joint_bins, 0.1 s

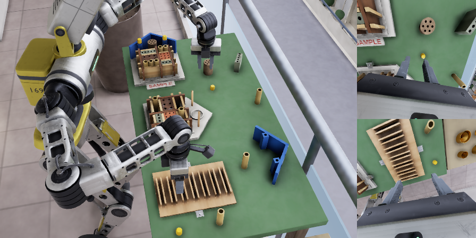R joints 110 68 -100 105 -80 96 26, 413 -330 172, 0 0 -100, 20 -98 0, 76. L joints 112 46 -116 97 -79 80 -42, 468 243 115, 1 6 -100, 100 1 1, 34. Torso joints 392. Base. Camera 487 -951 1112, -7 67 -74, 100 9 -2

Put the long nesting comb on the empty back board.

128 128 128 128 128 128 128 176 123 124 129 103 129 131 101 78 128 128 128 128
